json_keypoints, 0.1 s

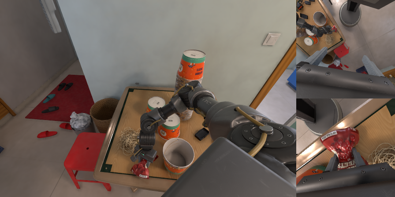R 388 -245 59, -6 16 -98, 93 38 1, 41. L 386 -27 783, 0 0 -100, 0 100 0, 110. Camera 116 -54 834, 58 -47 -66, -63 -78 0
{"right": {"points": [394.8, -264.7, 177.2, 359.4, -256.7, 58.9, 416.0, -233.7, 59.2]}, "left": {"points": [386.3, -27.3, 902.9, 386.2, 37.8, 783.0, 386.3, -92.2, 782.9]}}

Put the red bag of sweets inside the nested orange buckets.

{"right": {"points": [398.8, -260.9, 202.0, 363.4, -252.7, 83.8, 419.1, -230.1, 84.0]}, "left": {"points": [386.0, -27.3, 903.0, 386.0, 37.8, 783.0, 386.1, -92.2, 782.9]}}
